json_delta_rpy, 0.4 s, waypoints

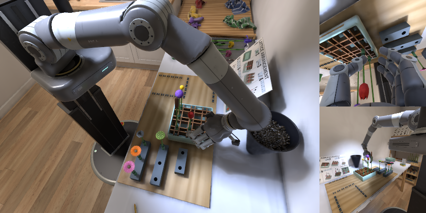R 572 177 167, -52 -12 -85, -2 -99 16, 30, tips 0 -28 176, 30 26 178, 0 26 178, -30 26 178. Base. Camera 682 -148 835, -42 42 -80, 79 60 -10

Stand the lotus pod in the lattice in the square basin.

{"arm": {"position": {"x": -57.4, "y": -98.3, "z": -23.3}, "rotation": {"roll": 1.5, "pitch": -0.8, "yaw": 19.2}, "thumb": {"thumb_x": 0.0, "thumb_y": 0.6, "thumb_z": -0.1}, "index": {"index_x": 0.0, "index_y": 0.2, "index_z": -0.1}, "middle": {"middle_x": 0.0, "middle_y": 0.4, "middle_z": -0.1}, "ring": {"ring_x": 0.0, "ring_y": -0.7, "ring_z": 0.0}}, "base": {"forward": 0.1, "left": 0.0, "turn_left": 0.0}}
